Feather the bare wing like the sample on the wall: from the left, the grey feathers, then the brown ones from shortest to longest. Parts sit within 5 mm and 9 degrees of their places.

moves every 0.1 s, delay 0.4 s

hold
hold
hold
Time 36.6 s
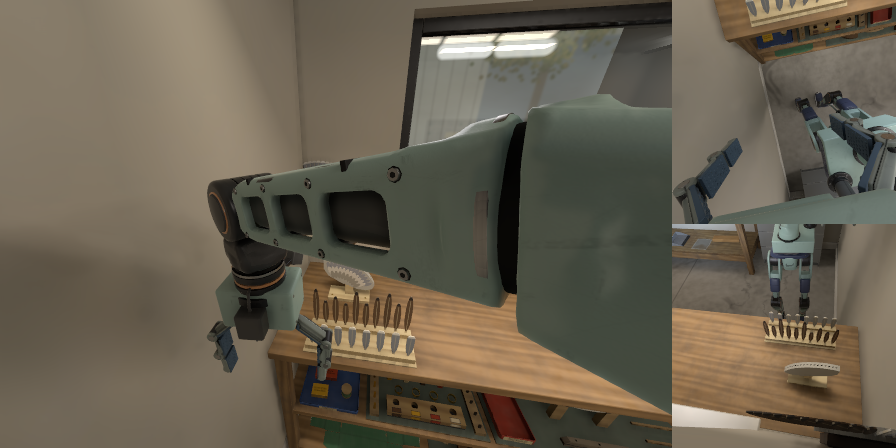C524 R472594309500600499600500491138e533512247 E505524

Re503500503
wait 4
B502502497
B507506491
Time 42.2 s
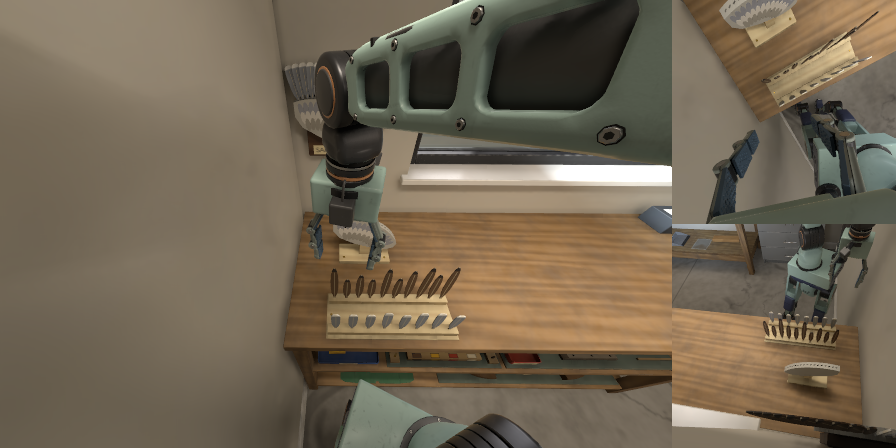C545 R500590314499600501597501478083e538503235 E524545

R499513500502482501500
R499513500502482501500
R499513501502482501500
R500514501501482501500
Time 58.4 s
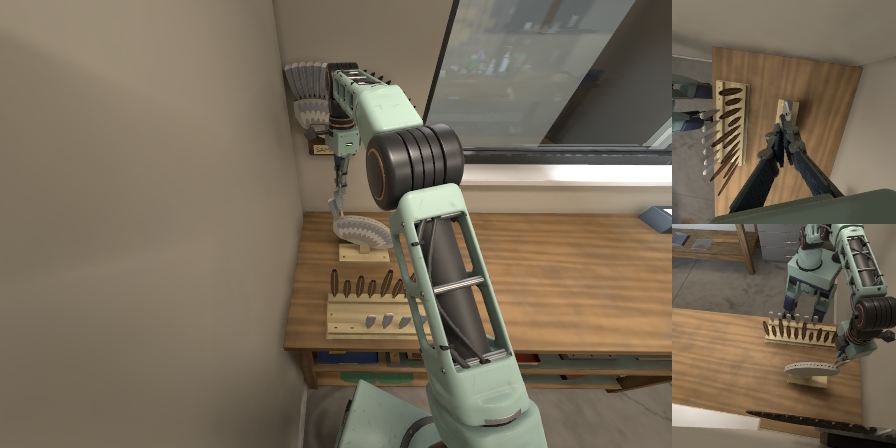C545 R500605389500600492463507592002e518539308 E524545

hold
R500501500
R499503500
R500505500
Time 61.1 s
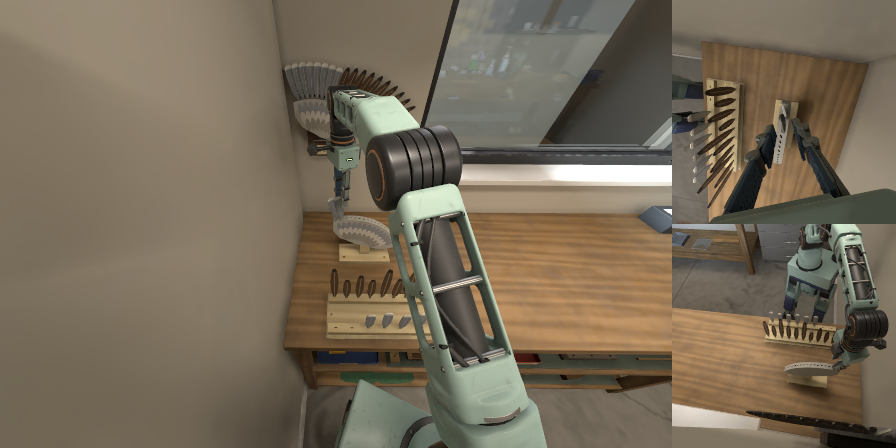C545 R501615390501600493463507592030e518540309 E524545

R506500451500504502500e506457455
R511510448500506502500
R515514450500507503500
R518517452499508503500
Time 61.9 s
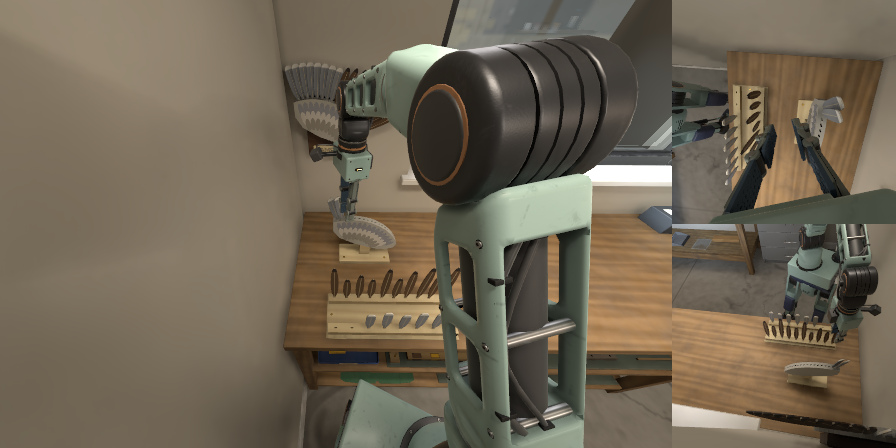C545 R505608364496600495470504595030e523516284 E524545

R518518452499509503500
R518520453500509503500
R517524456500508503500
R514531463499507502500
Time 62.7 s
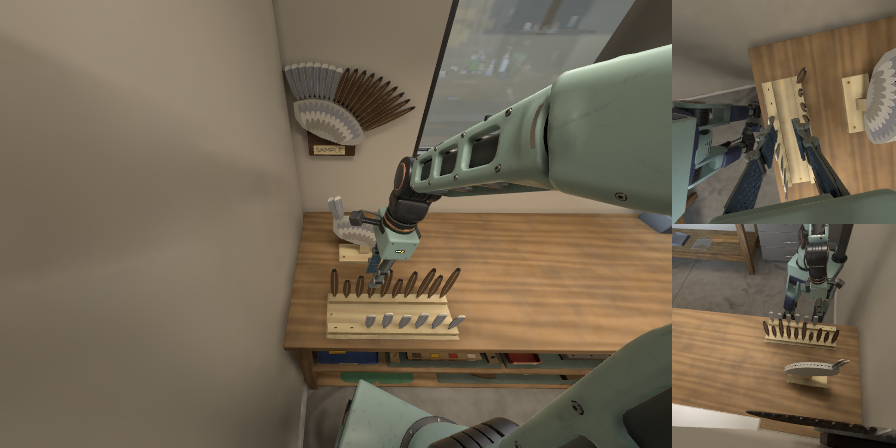C545 R520625322484599499497501600030e535504252 E524545

R501538499
R501529499e495510530
R500520499e496508521
R499510500
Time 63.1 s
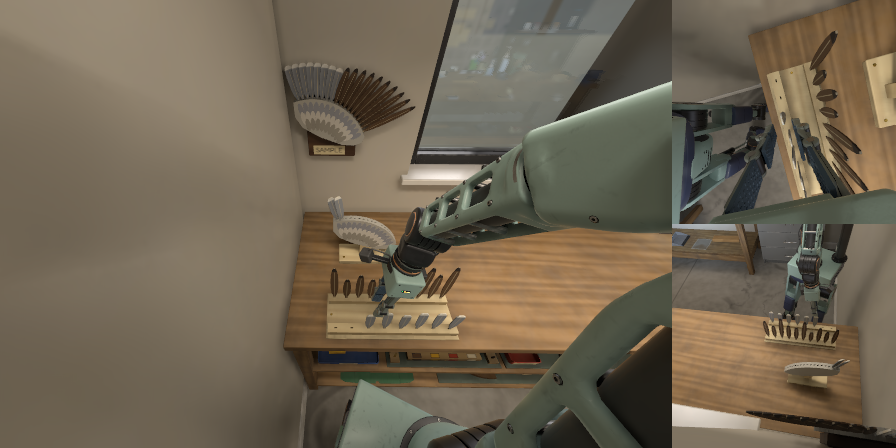C545 R523644313482598499503501600030e534506260 E524545

R500503500
hold
hold
R500499501500500500470
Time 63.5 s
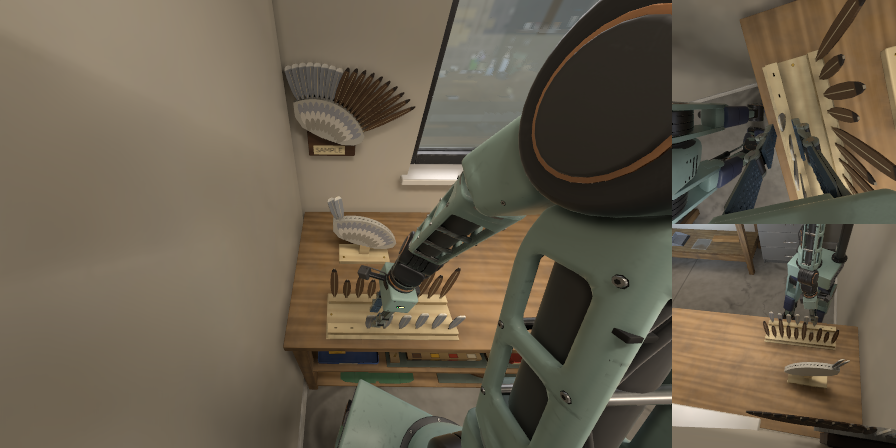C545 R524658313482598499503501600030e533510274 E524545

hold
hold
hold
hold
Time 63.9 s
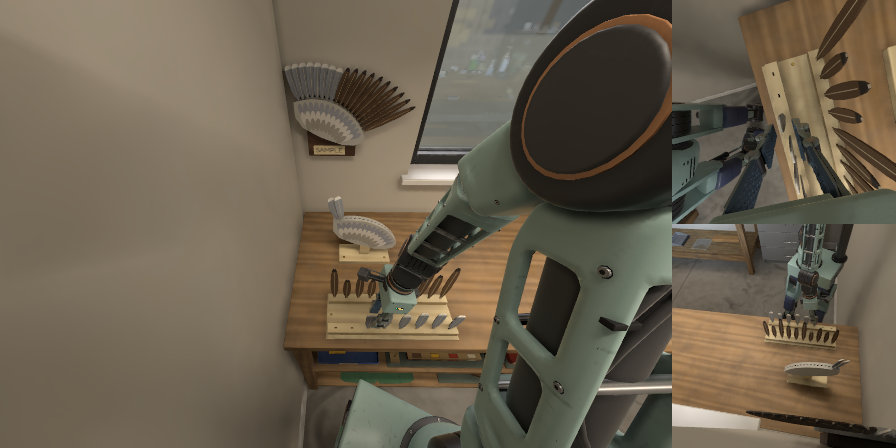C545 R524659313483598500503501600030e533511275 E524545

hold
R500499500
R500491500
R500481500
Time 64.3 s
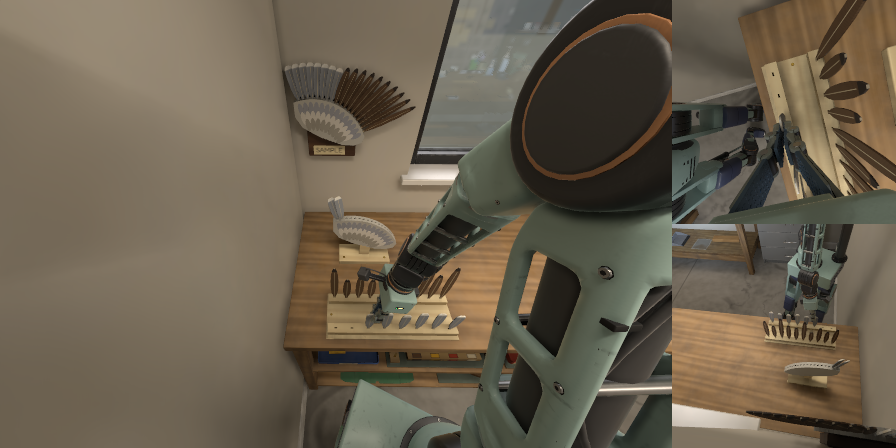C545 R524658313483598500503501600003e533511275 E524545

R500469501
R500459503
R500452504
R500450505
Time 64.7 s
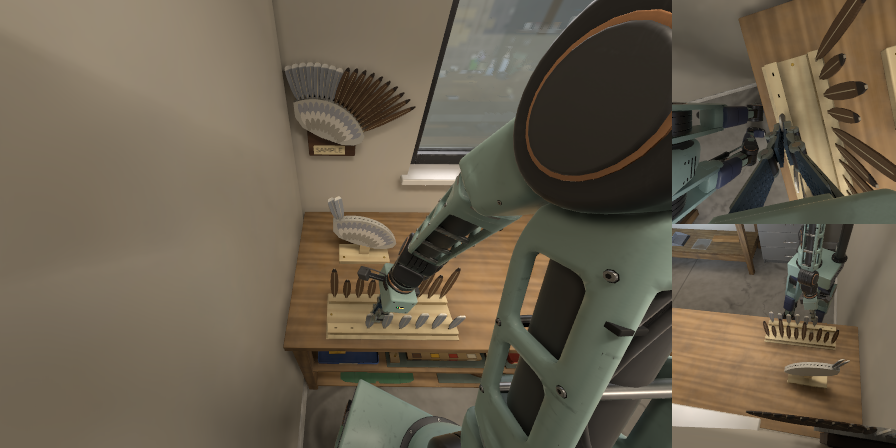C545 R524657313482598500503501600002e533510273 E524545

R500449506
R500447508
R499449510
R498450513499499500500
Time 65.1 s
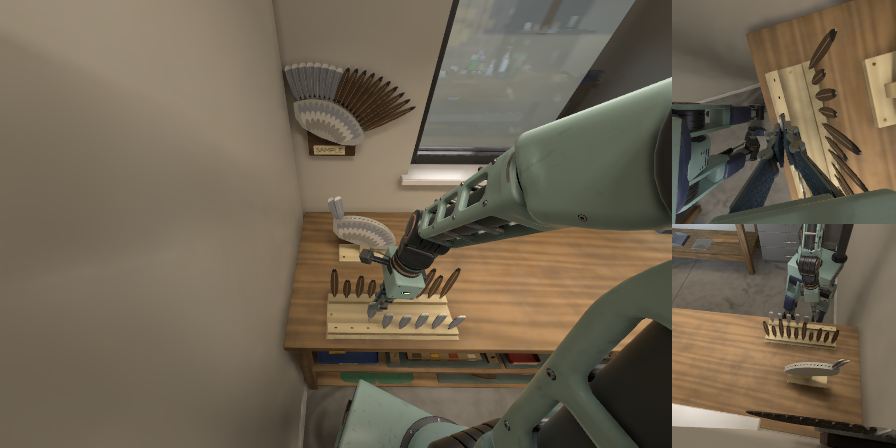C545 R524640314483598500503500600002e535505256 E524545

R497453520499497500500
R495458528499495499500
R492473538499494499500
R489485546500492499500
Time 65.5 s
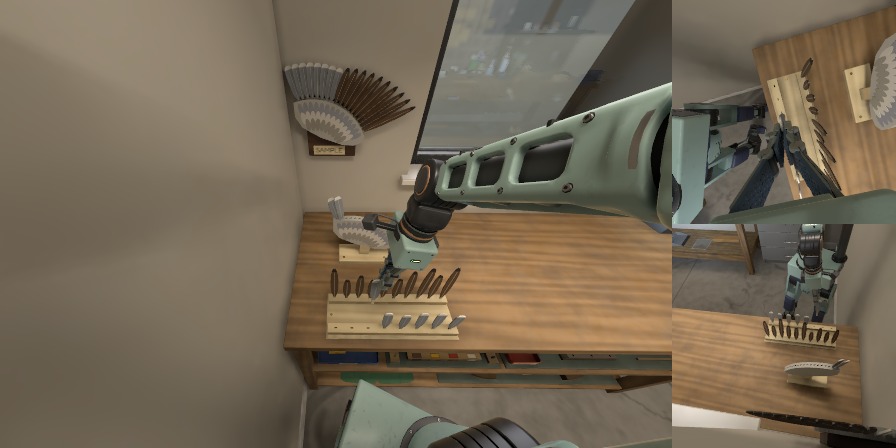C545 R524620317483598500503500600002e538503242 E524545

R488495551500490498500
R488500552500490498500
R488503552500491498500
R488503552501491499500e484520550
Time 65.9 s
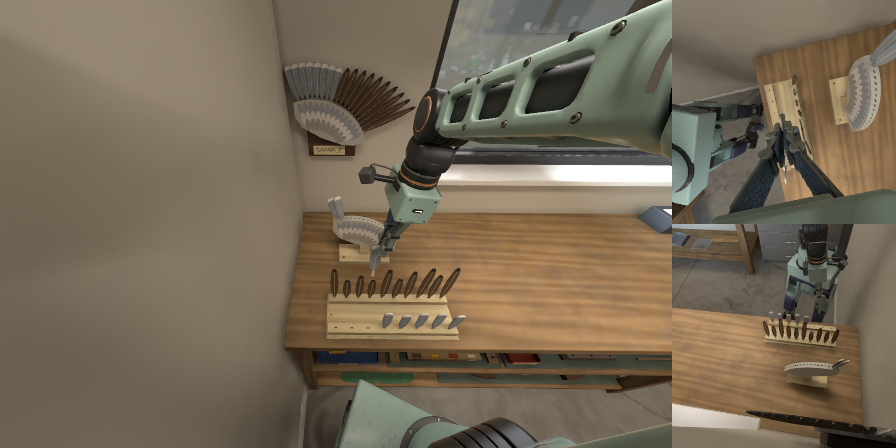C545 R522600329484599498496501600002e537504247 E524545

R488502552501490499500
R487502551501490498500
R488503549501491498500
R487505548501492499500
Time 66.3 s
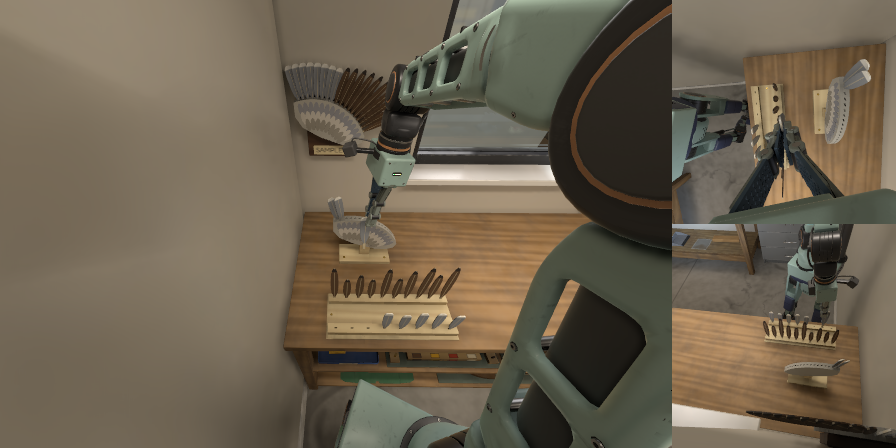C545 R517599351488599495482503598002e531509270 E524545

R485509543501494499500
R485513537
R489515524501499500500
R494514511
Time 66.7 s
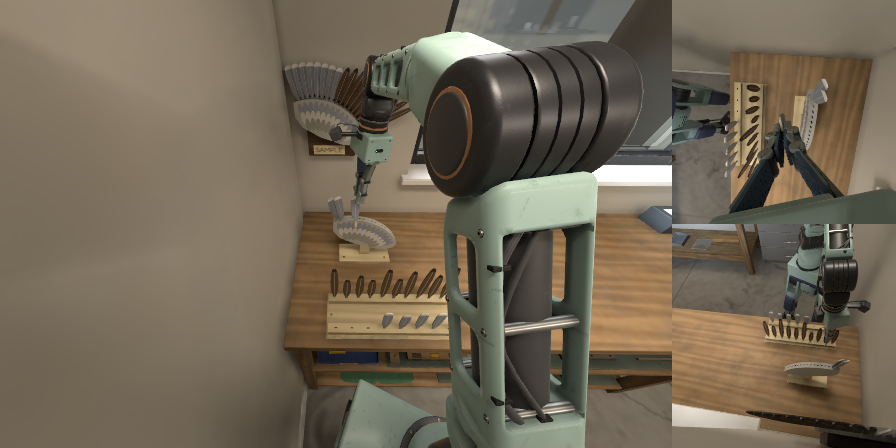C545 R512599374491599493468504595002e525521291 E524545

R498507503
hold
hold
R500502500
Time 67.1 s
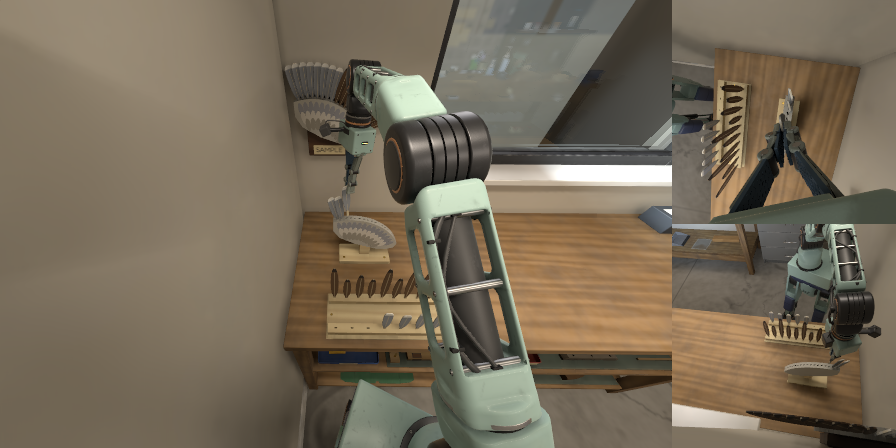C545 R507604389493599492462505593002e523536307 E524545

R500503500
R500504500
R500505500500500501500
R500506500
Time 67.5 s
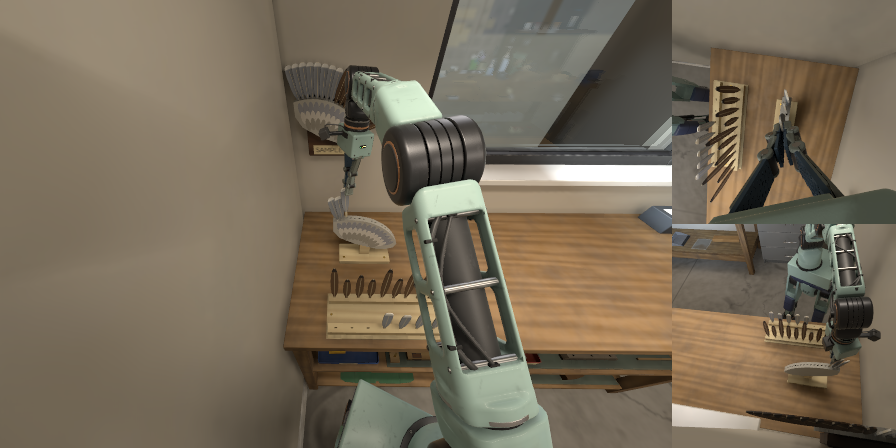C545 R506606390493599493462503593002e522536308 E524545

R501505501
R500504500
hold
R500500500
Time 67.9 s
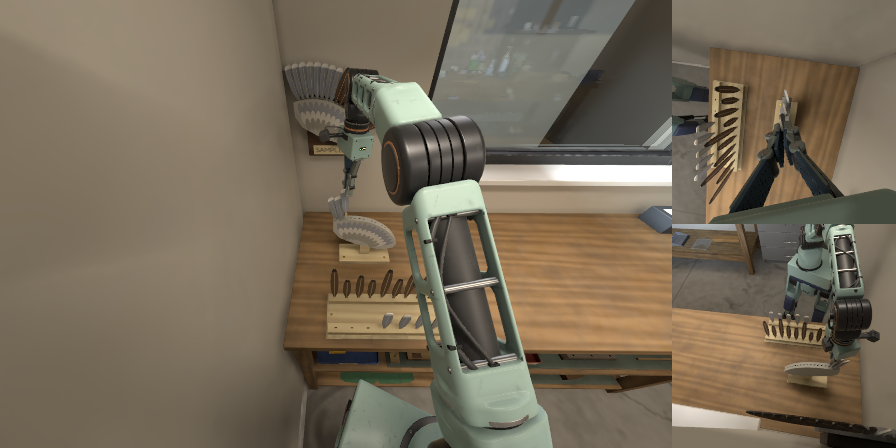C545 R506608390492599493462503593002e523536308 E524545

hold
R500501500
R501509500
R501515500
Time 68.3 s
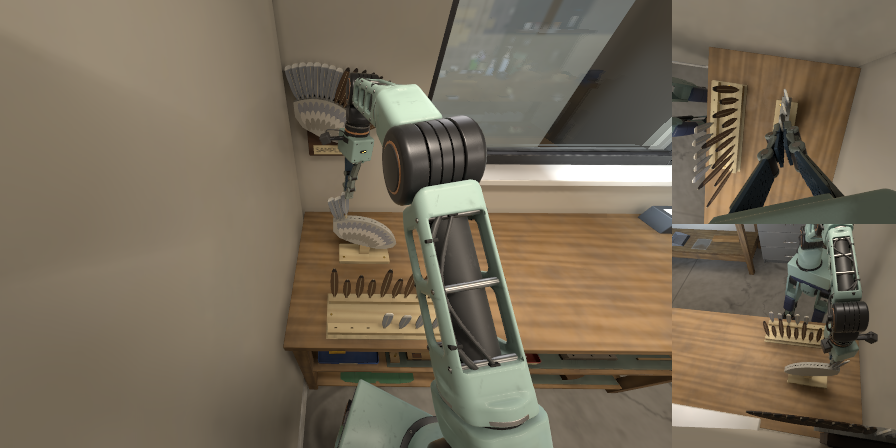C545 R506609390492599493462503593002e523536308 E524545

R501514500
R501508500500500500524
hold
hold
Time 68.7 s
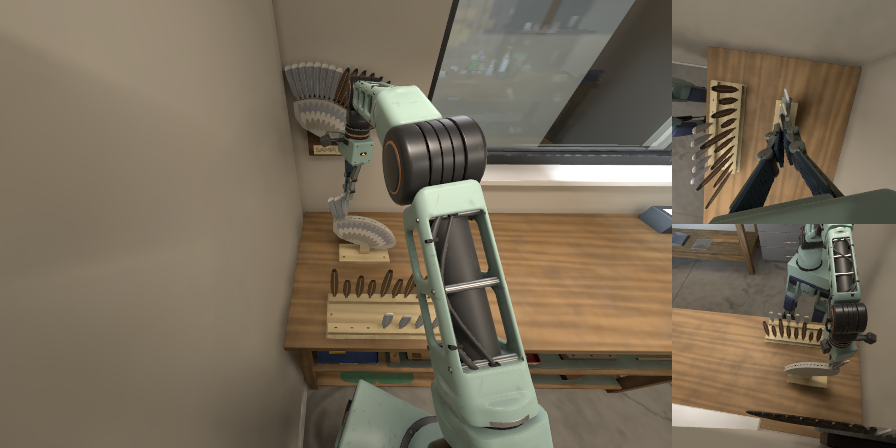C545 R506612390492599493462503593002e523536308 E524545

hold
hold
hold
hold
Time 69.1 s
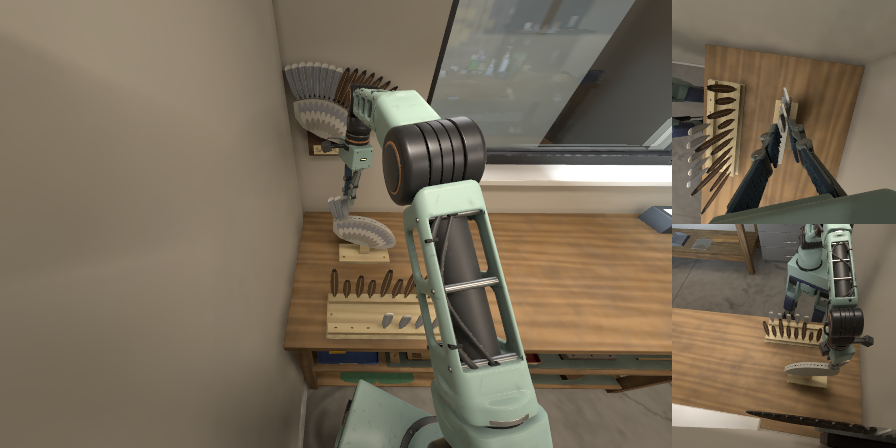C545 R507615390492599493462503593023e523537308 E524545

hold
R500491501
R501482500
R502475492
R503474481
R504484467500501500500
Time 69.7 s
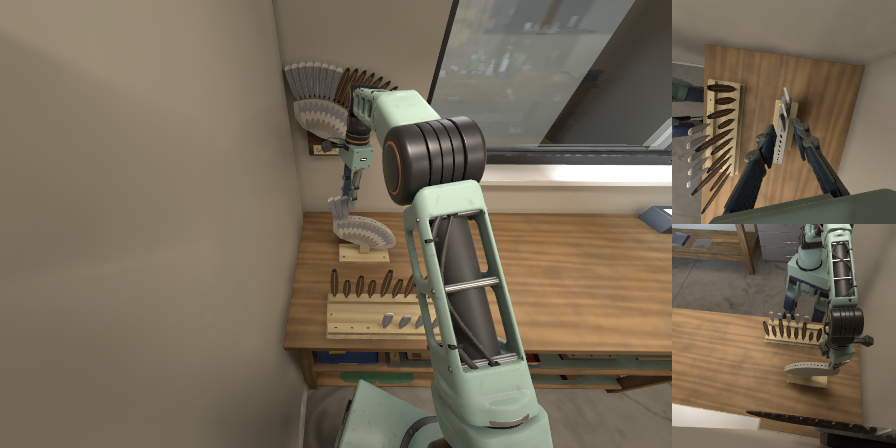C545 R507615390492599493462503593030e523537308 E524545

R506497455500502500500e501463459
R511507451500505501500
R515512454499507501500
R519515456499507501500
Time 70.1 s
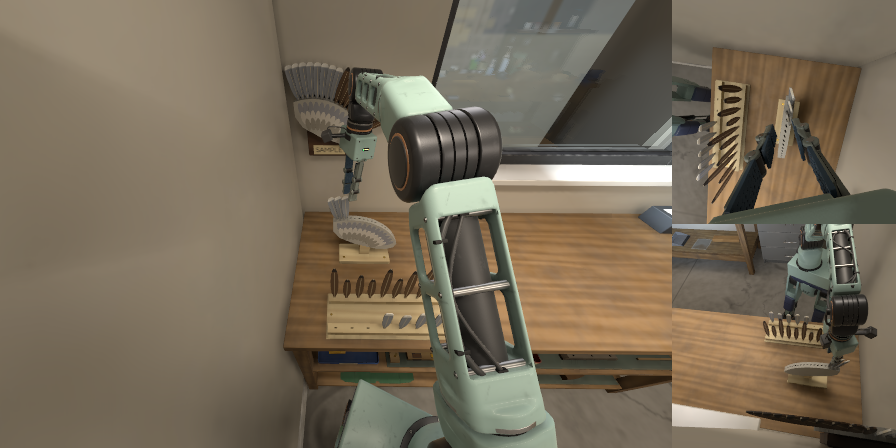C545 R507605386492599493462503593030e524532304 E524545

R520516457499508501500
R521516455499508502500
R521516456499508502500
R521516457500508501500
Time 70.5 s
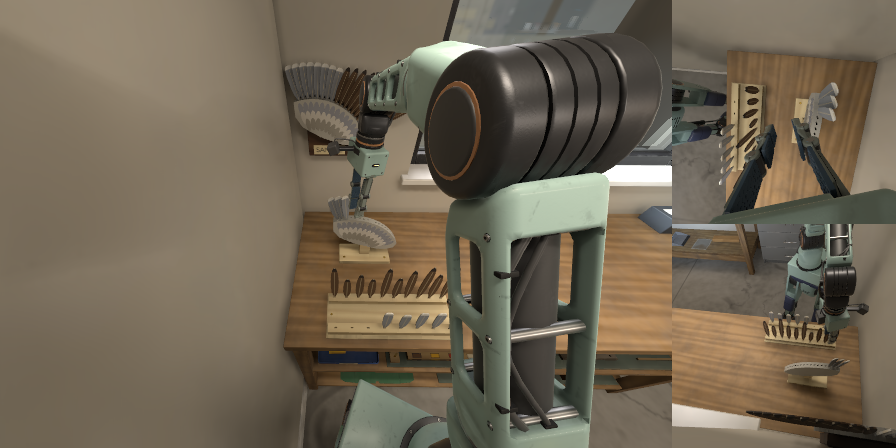C545 R512607367490599495469502595030e526517285 E524545

R521516456500509501500
R521516456499508501500
R521517458499508501500
R519521461499508501500
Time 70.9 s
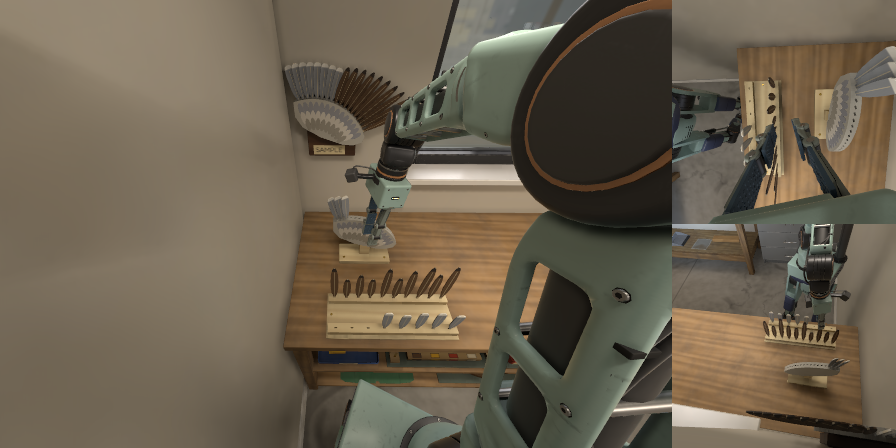C545 R519613349487599496479501598030e531509270 E524545

R517526463499507501500
R514533470499505501500
R511539478500504501500
R506544487
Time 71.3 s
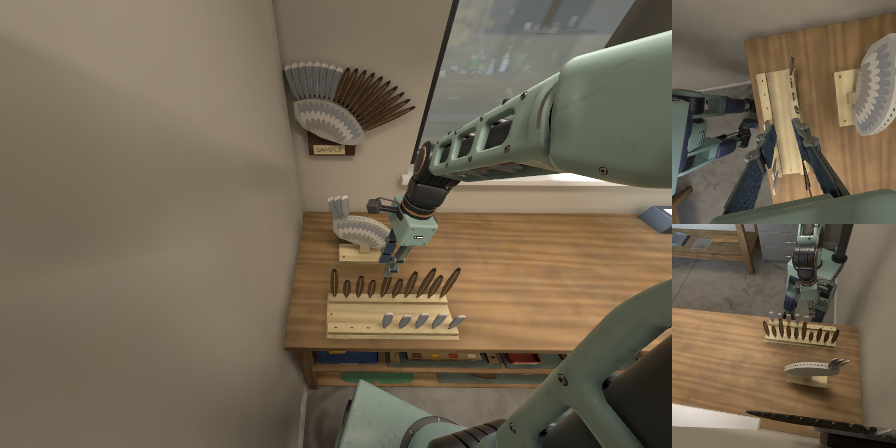C545 R529622328484599498494501600030e536505255 E524545

R502544495
R501540499499500499500
R501534500
R500526500e498509527
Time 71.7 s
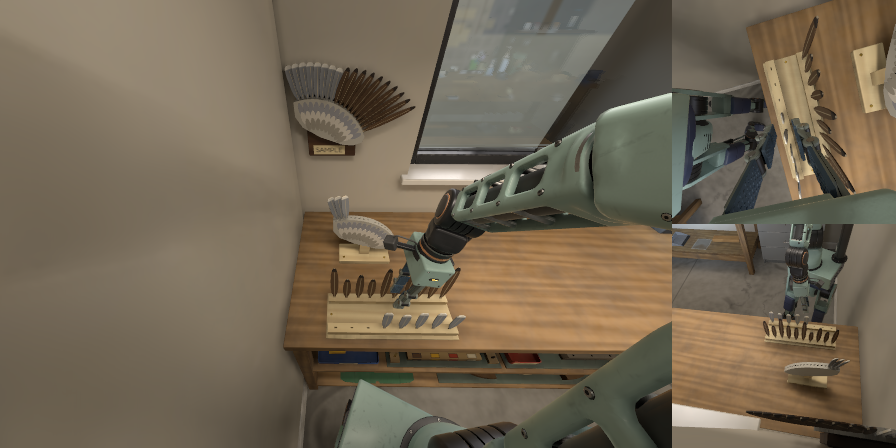C545 R535636314482598500502501600030e537504254 E524545

R500518500e498507518
R500509499e499504509
hold
R500500500
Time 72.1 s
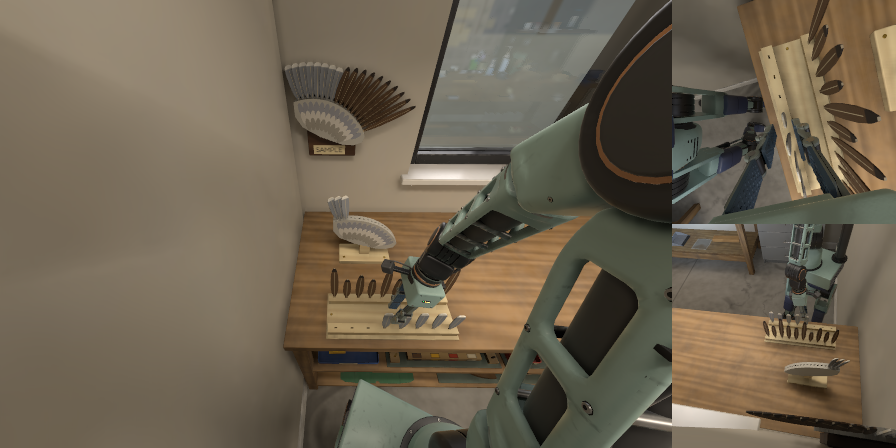C545 R536653313482598499503502600030e537509270 E524545

hold
R500500500500500500470
hold
hold
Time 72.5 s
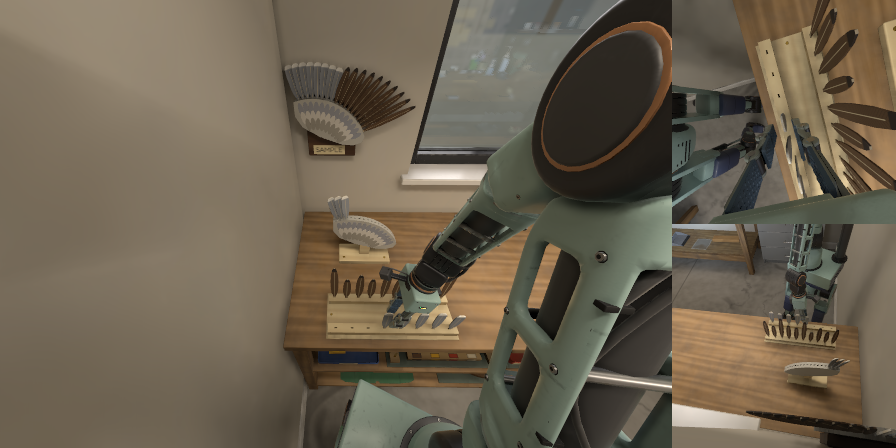C545 R536658313482598499503501600030e537511276 E524545

hold
hold
hold
hold
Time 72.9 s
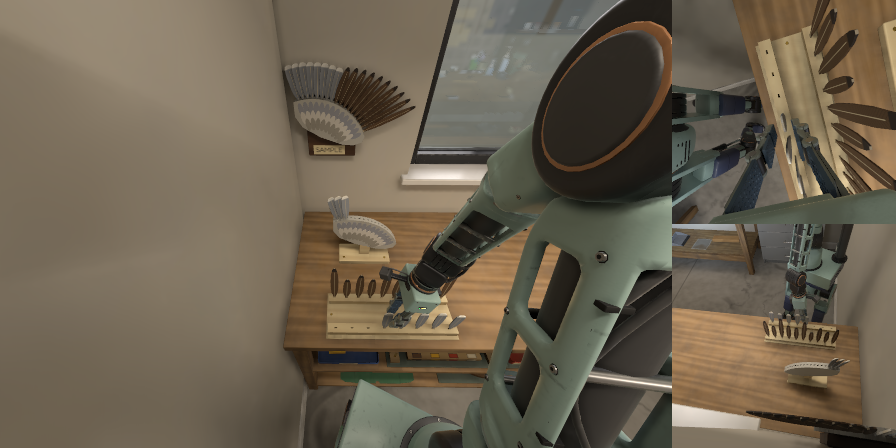C545 R536658313482598499503501600024e537511276 E524545

hold
R500498500
R500491500
R500481500
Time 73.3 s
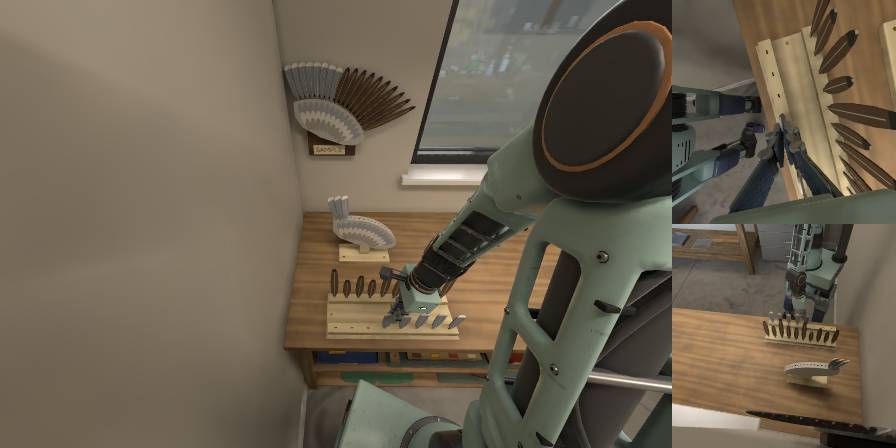C545 R536658313482598499503501600002e537511276 E524545

R500468502
R500458504
R500452505500500500500
R500449506
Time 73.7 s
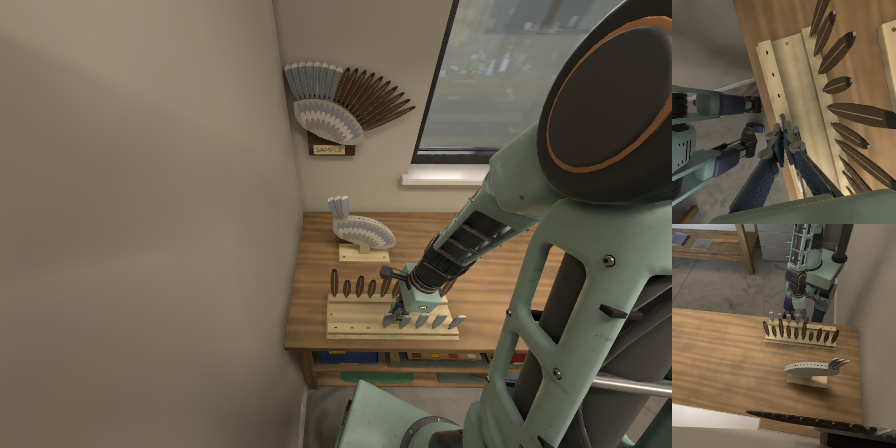C545 R536657313482598499503501600002e537510274 E524545

R500447507
R500447507
R499449510
R497449514499499500500
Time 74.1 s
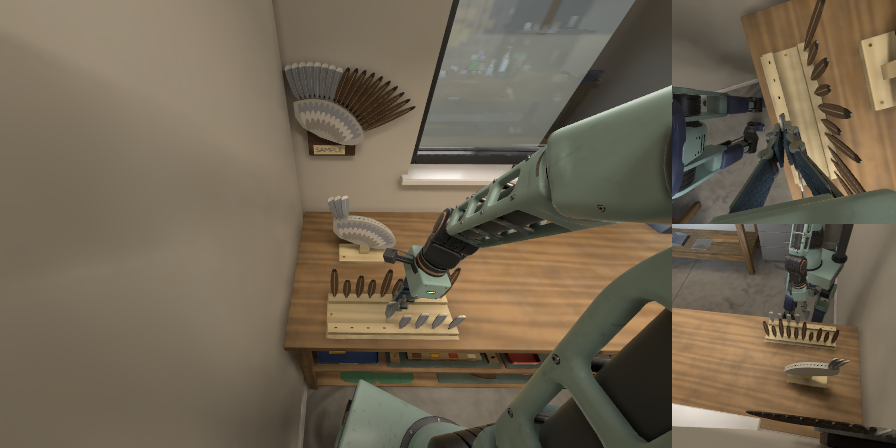C545 R536640314482598500503500600002e537505257 E524545

R494454521499497500500
R492459529500495500500
R489473539500493501500
R486486547500491501500
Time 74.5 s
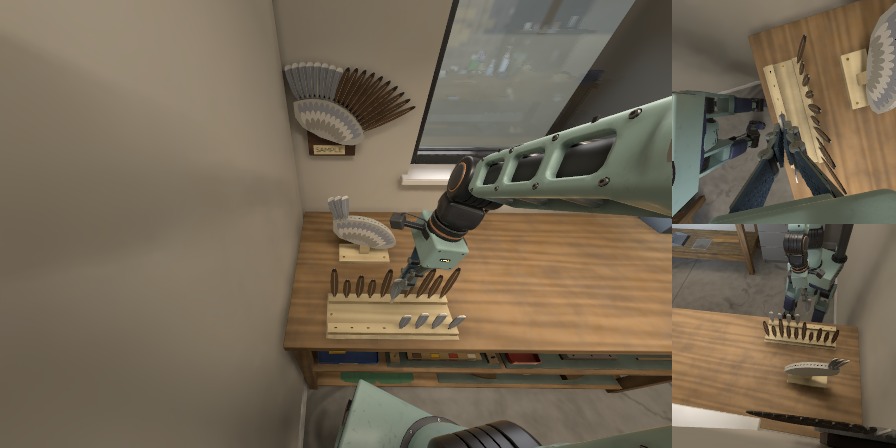C545 R536617318483598500503500600002e539503242 E524545

R484497551500490500500
R483501551500490500500
R483502551501491500500
R483502552502491501500
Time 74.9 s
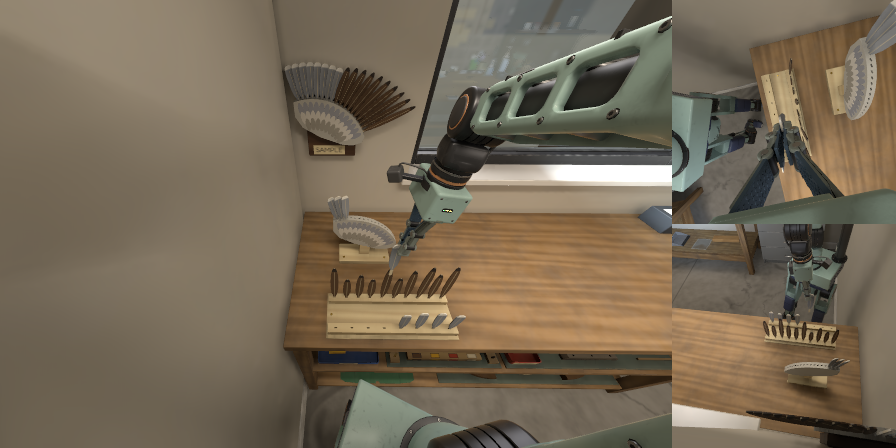C545 R533599330483598499496501600002e538504247 E524545

R483502551502490501500e488521547
R484503550501490500500
R483504549501491500500
R483505548501492500500
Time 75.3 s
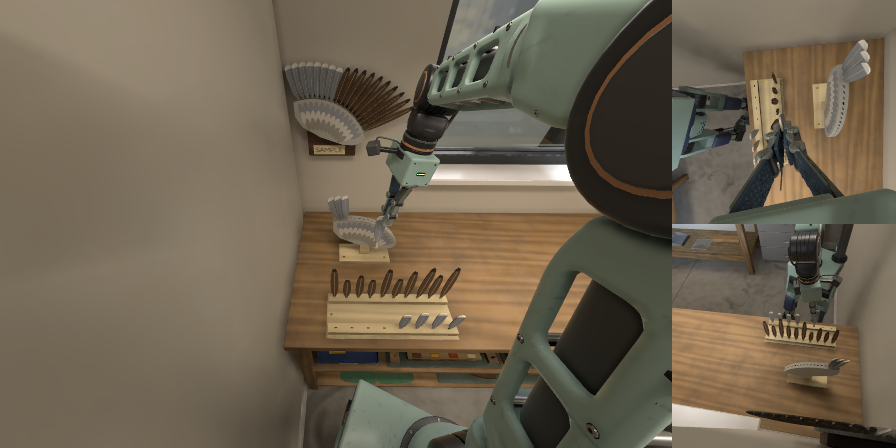C545 R526598351484598495482502598002e533509270 E524545

R483508543501495501500
R482512537501497501500
R487514524
R493513512
